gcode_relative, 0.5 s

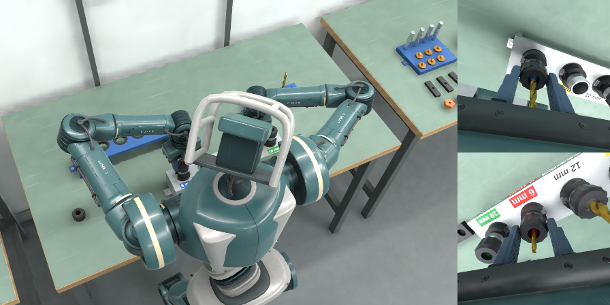R 345 -243 939, 1 0 -100, 27 96 0, 41. L 345 2 940, 0 0 -100, 11 -99 0, 41. Base. Camera -484 335 2307, 49 -29 -82, -44 -89 6

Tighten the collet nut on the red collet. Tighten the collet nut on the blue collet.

T1 G91 G1 X-0.8 Y0.4 Z-0.1 A0.3 B0.1 C-59.6 S32.2
T2 G91 G1 X-0.1 Y0.0 Z0.0 A0.0 B-0.4 C-59.7 S32.2
